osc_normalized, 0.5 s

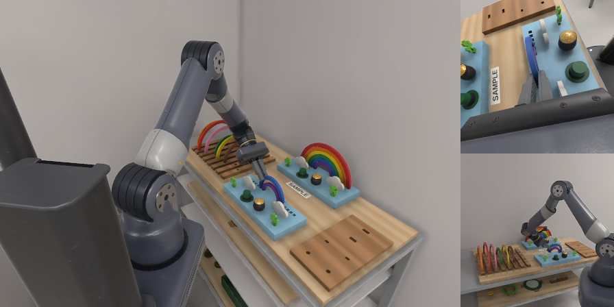R 407 -253 99, -57 -49 -66, -66 75 1, 8. Base. Camera -393 -279 640, 86 15 -49, 17 -99 -1

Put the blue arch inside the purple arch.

[0.000, 0.003, -0.064, 0.000, -0.004, -0.001, 1.00, 0.000, 0.000, 0.000]
